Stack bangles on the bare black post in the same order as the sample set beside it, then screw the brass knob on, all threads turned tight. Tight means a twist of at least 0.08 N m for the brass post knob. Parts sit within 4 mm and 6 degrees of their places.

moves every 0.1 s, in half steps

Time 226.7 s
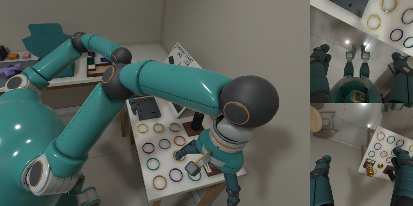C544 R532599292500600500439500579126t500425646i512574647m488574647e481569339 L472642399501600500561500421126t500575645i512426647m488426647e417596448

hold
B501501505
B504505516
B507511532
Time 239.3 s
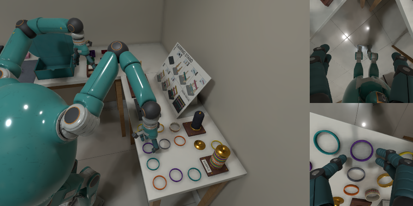C544 R501680366499600501446499584062t500460645i512539646m488538646e464593424 L406642468500600500589500455126t500575645i512426647m488426647e334598483

R498520502
R498530500
R500532500t500504500i500496500m500496500
R502526500500500498500t500505500i500495500m500495500
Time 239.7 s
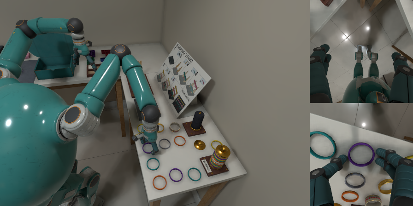C544 R501686366499600501446499584059t500462645i512537646m488537646e466597425 L406642468500600500589500455126t500575645i512426647m488426647e334598483

R500516500i500495500
R500512500t500505500i500495500m500495500
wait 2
R500506500m500495500
R500502500
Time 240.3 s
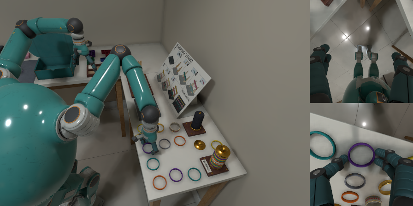C544 R501687366500600501445499584055t500463645i512536646m488534646e466597425 L406642468501600500589500455126t500575645i512426647m488426647e334598483

R500500500t500500501i500495500m500501500
Rt500501500i500499500m500499500
Rt500502500m500498500
R500502500
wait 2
R500506500
R500510500e508496493
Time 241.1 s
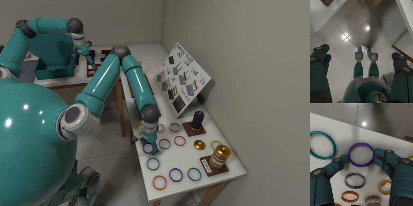C544 R501687366500600501445499584054t500463645i512535646m488534647e466597425 L406642468501600500589500455126t500575645i512426647m488426647e334598483

Re506496496
R500510500500500502500
hold
hold
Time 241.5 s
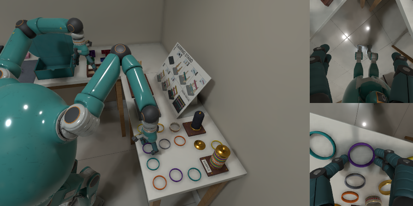C544 R501687366500600501445499584054t500463645i512535646m488534646e466596425 L406642468501600500589500455126t500575645i512426647m488426647e334598483

R500496500
R502480502
R519452511500496500500
R538432521500490500500
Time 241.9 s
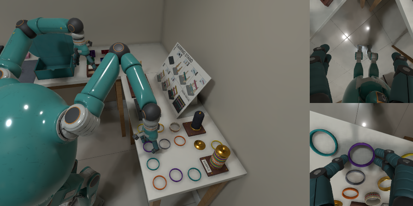C544 R502682367499600501444499583054t500463645i512535646m488534647e464594424 L406642468500600500589500455126t500575645i512426647m488426647e335598483

R556428530500484500500
R571434537500482500500
R581442542500482500500
R584446546500480500500
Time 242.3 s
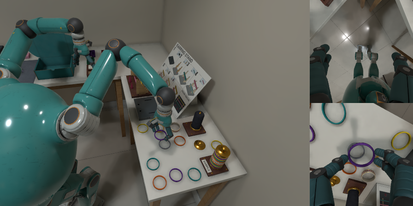C544 R517667375499600500434499575054t500463646i512535646m488534647e463590423 L406642468501600500589500455126t500575645i512426647m488426647e334598483

R586450546500480500500
R588454546500482500500e535490479
R590460546500482500500
R590462548502480500500
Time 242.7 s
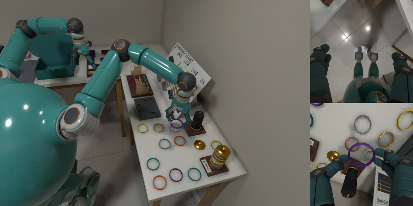C544 R536657385498600500424499565054t500463646i512535646m488534647e470589419 L406642468501600500589500455126t500575645i512426647m488426647e334598483

R590468550502480498500
R592472549500480498500
R590482548500480498500
R581490542502480500500
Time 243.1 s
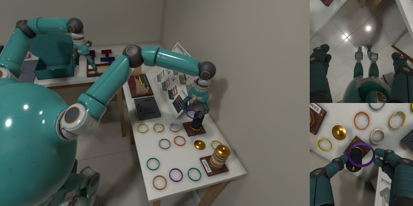C544 R555652395499600499415499553054t500463646i512535646m488534647e483592412 L406642468501600500589500455126t500575645i512426647m488426647e334598483

R560496532502484500500
R538500521502488498500
R517502511502492498500
hold
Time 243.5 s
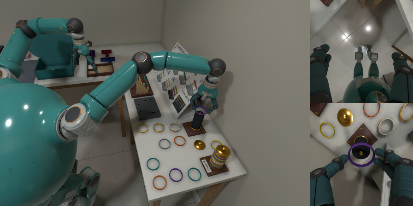C544 R565651400499600500411499545054t500463646i512535646m488534647e490595407 L406642468501600500589500455126t500575645i512426647m488426647e334598483

hold
hold
R500508502
R502520504
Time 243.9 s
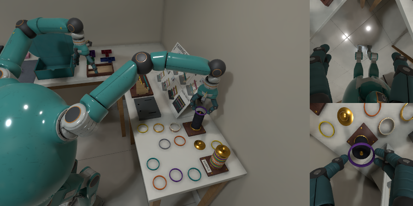C544 R565652400499600501411499545054t500463646i512535646m488534647e490595408 L406642468501600500589500455126t500575645i512426647m488426647e334598483

R502532502
R500540500
R500552500
R500562500
